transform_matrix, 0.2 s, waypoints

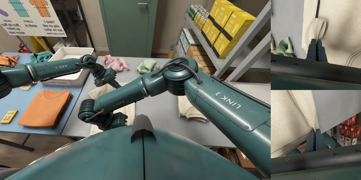R 273 47 856, 0 -57 -82, 1 -82 57, 3. L 506 121 875, 0 -59 -80, 0 80 -59, 3. Base. Head 3 51. Camera 105 4 1354, 63 3 -78, 5 -100 0
right matrix: 1.000 0.012 -0.002 0.273 0.008 -0.821 -0.571 0.047 -0.009 0.571 -0.821 0.856; gripper: 0.003
left matrix: -1.000 0.003 -0.004 0.506 0.005 0.804 -0.595 0.121 0.002 -0.595 -0.804 0.875; gripper: 0.003
base: 0.000 0.000 0.000
head: 0.052 0.892

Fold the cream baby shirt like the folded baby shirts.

right matrix: 1.000 0.009 0.001 0.273 0.008 -0.774 -0.633 0.051 -0.005 0.633 -0.774 0.852; gripper: 0.000
left matrix: -1.000 0.005 -0.002 0.505 0.005 0.766 -0.643 0.133 -0.002 -0.643 -0.766 0.860; gripper: 0.001
